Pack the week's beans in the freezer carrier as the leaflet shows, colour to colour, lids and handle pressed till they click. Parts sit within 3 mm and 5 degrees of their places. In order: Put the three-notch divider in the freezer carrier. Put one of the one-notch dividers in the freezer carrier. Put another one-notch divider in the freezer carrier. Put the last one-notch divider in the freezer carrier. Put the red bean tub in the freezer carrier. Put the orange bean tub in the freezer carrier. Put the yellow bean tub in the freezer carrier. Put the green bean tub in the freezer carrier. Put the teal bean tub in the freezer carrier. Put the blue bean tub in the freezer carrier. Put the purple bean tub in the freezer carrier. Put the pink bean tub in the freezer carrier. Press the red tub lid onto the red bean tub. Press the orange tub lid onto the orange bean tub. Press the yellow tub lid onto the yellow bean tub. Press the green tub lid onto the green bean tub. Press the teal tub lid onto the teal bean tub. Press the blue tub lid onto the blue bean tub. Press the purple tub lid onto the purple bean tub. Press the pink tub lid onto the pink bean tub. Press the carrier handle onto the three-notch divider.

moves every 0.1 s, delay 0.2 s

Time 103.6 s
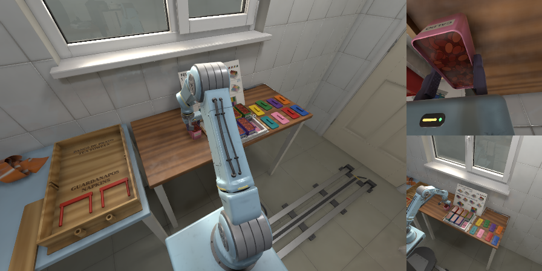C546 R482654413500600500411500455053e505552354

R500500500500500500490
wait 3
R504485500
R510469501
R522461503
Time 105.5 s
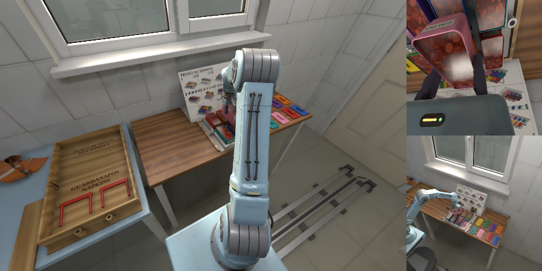C546 R536629419500600500411500455053e534542346

R553506505501499500500
R549514504
R541521503
R526524503
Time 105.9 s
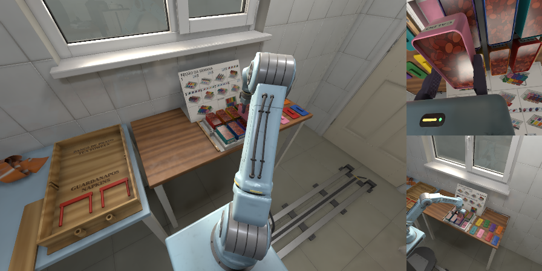C546 R560630421500600500411500454053e545545349

R514523501
R505514500
hold
hold
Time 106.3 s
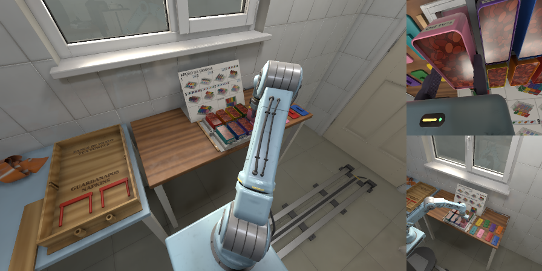C546 R572640422500600500411500454053e552552353

hold
R499505500
R498512500
R498516500499500500500
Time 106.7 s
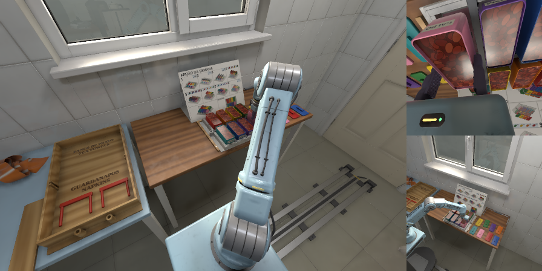C546 R573642422500600500411500454053e553552353

R499516500
R500517500
R500516500
R500509500
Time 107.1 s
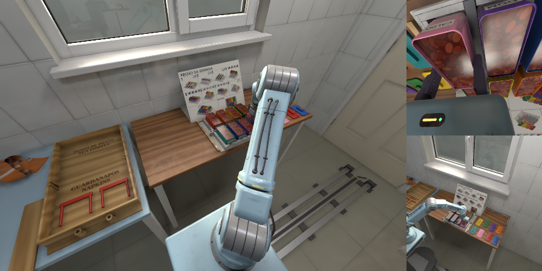C546 R572649422500600499411499454053e553555355

R500502500
hold
hold
R500501500500500501510
R500501500500500501507
